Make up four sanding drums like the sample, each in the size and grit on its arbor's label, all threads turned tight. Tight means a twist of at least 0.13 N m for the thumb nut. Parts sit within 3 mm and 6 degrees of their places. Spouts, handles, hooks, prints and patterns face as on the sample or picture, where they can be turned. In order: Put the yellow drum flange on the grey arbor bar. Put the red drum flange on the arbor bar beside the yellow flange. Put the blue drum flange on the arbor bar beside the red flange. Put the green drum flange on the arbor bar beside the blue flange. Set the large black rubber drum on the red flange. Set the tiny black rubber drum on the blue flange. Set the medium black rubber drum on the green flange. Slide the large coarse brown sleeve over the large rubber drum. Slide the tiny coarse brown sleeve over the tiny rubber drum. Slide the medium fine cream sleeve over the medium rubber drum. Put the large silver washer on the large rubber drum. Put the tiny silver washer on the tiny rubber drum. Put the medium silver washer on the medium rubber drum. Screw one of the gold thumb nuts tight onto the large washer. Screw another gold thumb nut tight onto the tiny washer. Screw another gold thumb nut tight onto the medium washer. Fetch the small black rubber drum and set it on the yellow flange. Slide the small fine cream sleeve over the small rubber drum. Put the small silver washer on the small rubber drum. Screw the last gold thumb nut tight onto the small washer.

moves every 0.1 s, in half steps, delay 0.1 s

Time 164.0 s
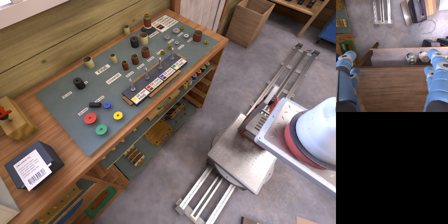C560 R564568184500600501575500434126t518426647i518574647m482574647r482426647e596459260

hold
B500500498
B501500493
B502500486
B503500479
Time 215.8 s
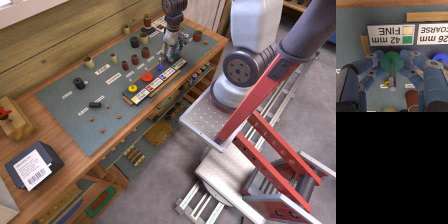C560 R507642417500600499434500425027t518479646i518522646m482521646r482479646e534494386

Ri501481494m501481493r501519493
R500502500i501481494m501480493r501519493
Ri501481494m501480493r501519493
Ri501482493m501481493r501519493
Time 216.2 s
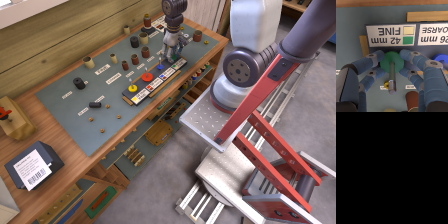C560 R507643417500600499434500425029t518478646i518523646m482522647r482478646e533495387

Ri501482493m501481493r501519493
Rt500510497i501486495m501485495r501514495
Rt500503499i500495499m500495499r500505499
Rt500499500i500500501m500501500r500499500
Ri500501500
Rt500499500
Ri500501500m500501500r500499500
Rt500497500i500503500m500503500r500497500
Rt500494500i500506500m500507500r500494500
Rt500494500m500506500
Ri500503500m500503500
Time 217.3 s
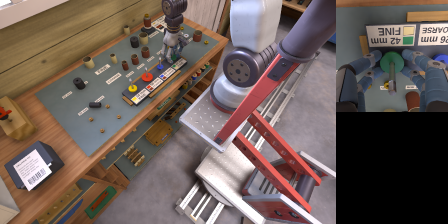C560 R507643417500600499434500425038t518473646i518527647m482527647r482473646e533495387

R500498500t500499500
R500486500
R494472502500498500500
R473466515500486500500
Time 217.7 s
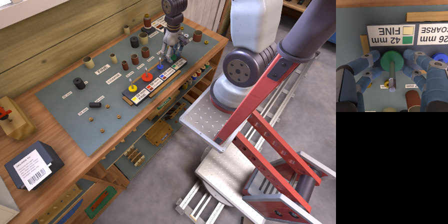C560 R507641417500600499434500425042t518471646i518529647m482529647r482471646e534494386

R451468529500470500500
R433472541500456500500
R422478548500448500500
R415484551500446500500
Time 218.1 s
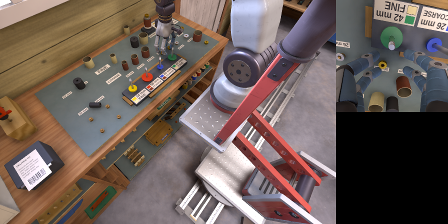C560 R494634425500600499458500409042t518471646i518529647m482529647r482471646e531495385

R415486551500444500500
R415488551500444500500
R415490551500444500500
R415492551500444500500
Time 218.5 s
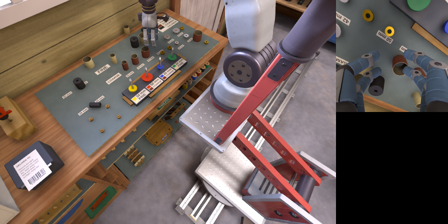C560 R478632435501600499493499400042t518471646i518529647m482529647r482471646e525499389

R418494552500444503500
R422496548500448503500
R430498541501454502500
R444502532501464502500
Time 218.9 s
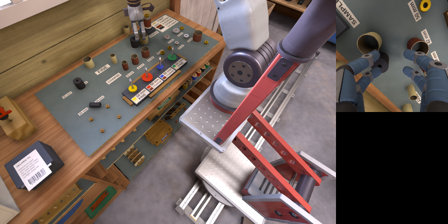C560 R461630445501600499532498405042t518471646i518529647m482529647r482471646e515507396

R461504525500474500500
R479506515500486500500
R490506506501494502500
R496504501
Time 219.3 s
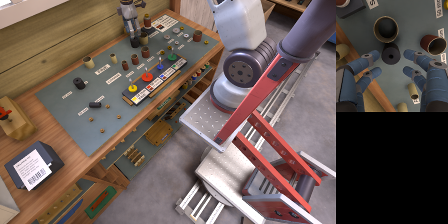C560 R453631450501600499548498412042t518471646i518529647m482529647r482471646e510513399

hold
hold
hold
R500512500
R500524500
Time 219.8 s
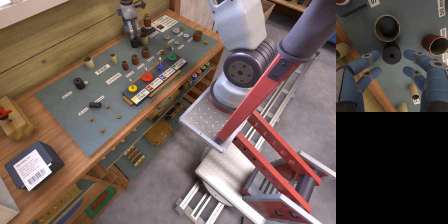C560 R453632450500600499548499412042t518471646i518529647m482529647r482471646e510514399

R500536500
R500538500
R500536500
R502530499
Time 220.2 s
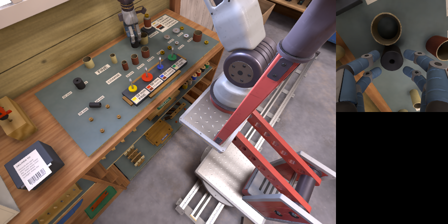C560 R453639450500600499548499412042t518471646i518529647m482529647r482471646e508517401

R502520499
R500510500
R498504501
hold
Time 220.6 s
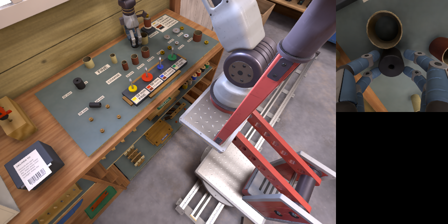C560 R453643450500600499548499412042t518471646i518529647m482529647r482471646e506519402

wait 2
Rt500503500i500497500m500496500r500503500
Rt500506500i500493500m500493500r500506500
Rt500509500i500490500m500490500r500509500
Rt500504500i500495500m500495500r500506500
Rt500499500i500499500
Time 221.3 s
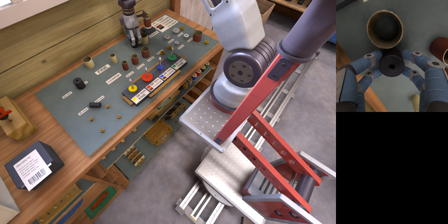C560 R453643450500600499548499412032t518476646i518524647m482524647r482476646e506519402

Rt500504499i500493498m500492498r500506499
Rt500510497i500485495m500485495r500513496
Rr500514496
R500494500m500486495
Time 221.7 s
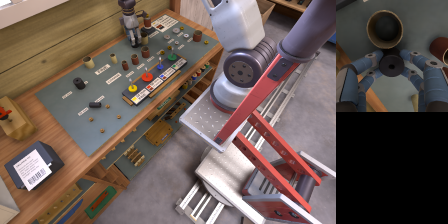C560 R453643450500600499548499412028t518478646i518521646m482521647r482478646e506519402

R502484499t500509497r500513496
R503466492500506500500
R506450479500516500500
R513438457500528500500i500486495m500486495r500514495
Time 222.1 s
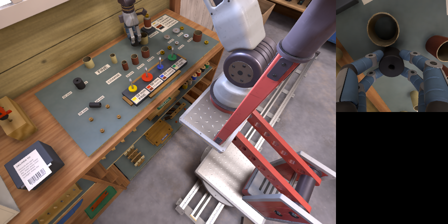C560 R453638448500600499545499411027t519478646i518521646m482521646r482478646e507517401

R522438434499540498500t500511496i500484494m500484494r500516494
R529442417499548498500t500512496i500483494m500482494r500518494
R533454409500548500500t500513495i500482493m500481493r500519493
R533462403500548500500
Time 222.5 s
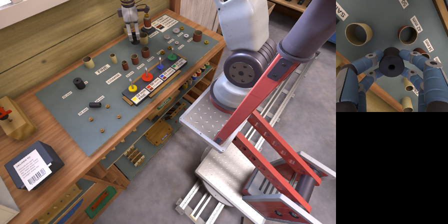C560 R458626434501600499516499401026t519478646i518521646m482520646r482478646e514505391

R533468403499548498500
R533470403499550498500
R535470402500550500500
R535472399500548500500
